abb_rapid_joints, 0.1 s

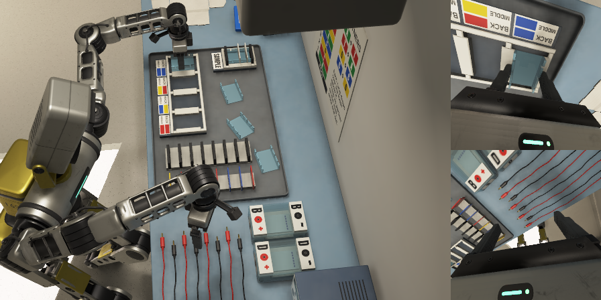R joints 136 1 -124 49 -36 101 -141, 490 -44 243, 0 0 -100, 0 -100 0, 110. L joints 74 119 -67 91 -82 99 -2, 178 632 55, 0 0 -100, -39 92 0, 57. Torso joints 240. Base. Camera 728 -671 1559, -16 54 -83, 96 29 0
T_ROB_R: MoveAbsJ [136.3,0.9,-124.3,49.2,-36.0,100.7,-141.3], vmax, fine, tool0;
T_ROB_R: g_MoveTo 110.0;
T_ROB_L: MoveAbsJ [74.4,118.6,-66.9,91.0,-82.4,99.3,-2.4], vmax, fine, tool0;
T_ROB_L: g_MoveTo 57.4;
Set_torso [240.5];
Set_base [0.0,0.0,0.0];

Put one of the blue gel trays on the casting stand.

T_ROB_L: MoveAbsJ [73.9,119.0,-68.0,91.5,-82.0,97.5,-2.2], vmax, fine, tool0;
T_ROB_L: g_MoveTo 53.5;
Set_base [-0.1,0.0,0.0];
